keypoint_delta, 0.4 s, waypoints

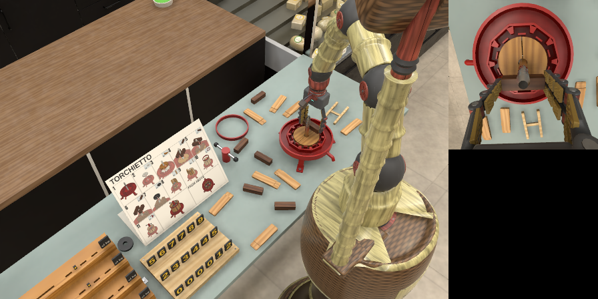R 293 1285 1213, 0 100 0, -70 0 72, 79. Base. Camera 1415, -4 76 65, 100 5 0

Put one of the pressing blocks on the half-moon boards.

R495516497492500505505500491 B500500500
